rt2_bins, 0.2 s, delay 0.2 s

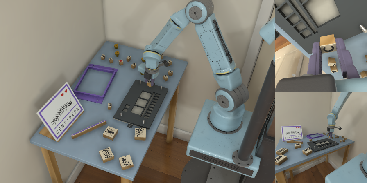R 463 -60 83, 0 0 -100, 95 -30 0, 23. Base. Camera 34 1140 1331, 27 -64 -72, -92 -39 0

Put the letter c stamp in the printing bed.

0 120 129 122 129 127 140 255 128 128 128
